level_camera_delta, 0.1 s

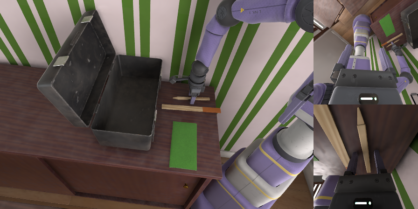R 188 695 595, -1 100 0, 0 0 100, 40. L 226 234 140, 0 100 0, -63 0 78, 68. Camera 707, 3 78 62, 100 -4 0

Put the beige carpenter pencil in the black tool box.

R500499501500500500460 L500500500500500500500
